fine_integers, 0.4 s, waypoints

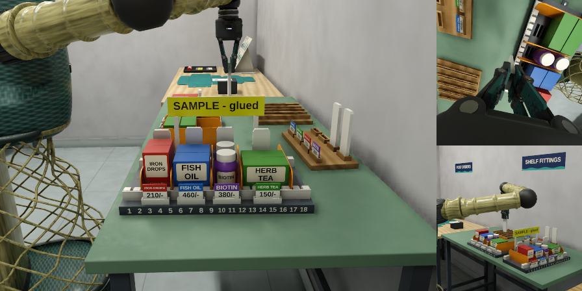R 680 -297 232, 2 -1 -100, -95 32 -2, 8. Base. Camera 222 -1395 384, 33 88 -33, 93 -36 -1
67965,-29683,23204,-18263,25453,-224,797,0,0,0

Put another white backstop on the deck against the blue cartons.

62044,-24339,19778,-18174,25669,-7,0,-2,2,0
